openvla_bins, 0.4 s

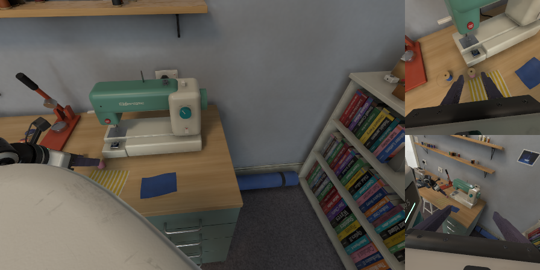R 217 20 129, -45 -22 87, 84 -44 33, 128. L -381 84 645, 15 17 97, 97 16 -18, 53. Camera 585, 0 -73 -68

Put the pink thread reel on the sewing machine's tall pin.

128 128 128 128 128 128 255 126 133 131 128 128 128 105
